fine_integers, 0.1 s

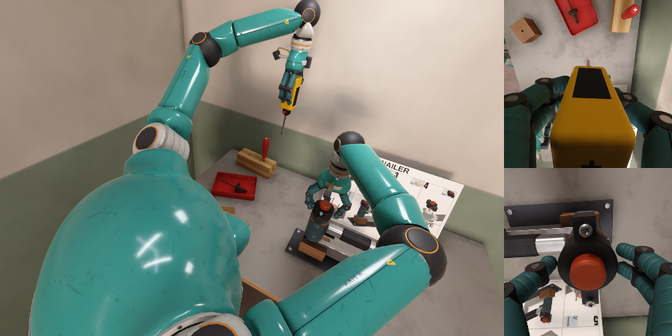R 476 75 216, 0 2 -100, -62 78 1, 65, tips 0 -43 145, 12 38 147, -12 39 147. L 467 359 464, -1 1 -100, 83 55 0, 36, tips 0 28 145, 12 -25 146, -12 -25 147. Base. Camera 26 -300 754, 35 71 -61, 92 -38 8
47618,7537,21562,-10308,29632,260,6506,0,-4339,14521,1151,3844,14665,-1152,3911,14672,46665,35949,46360,-14825,-27552,-56,3599,0,2792,14517,1151,-2515,14629,-1152,-2519,14672,0,0,0

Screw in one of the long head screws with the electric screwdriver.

47596,7524,21595,-10307,29628,262,7901,0,-4888,14512,1151,4783,14653,-1152,4765,14661,46631,35938,46485,-14826,-27556,-64,2076,0,318,13617,1151,-709,14030,-1152,-656,14069,-3,-2,0
